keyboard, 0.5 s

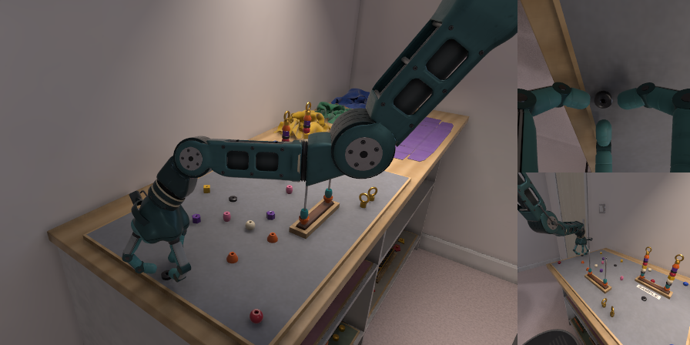R -166 483 551, 0 100 0, 97 0 23, 34, tips 0 -25 137, 22 13 136, -22 13 136. Base. Camera 510, 1 44 90, 100 -2 0

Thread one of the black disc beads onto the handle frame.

> f15
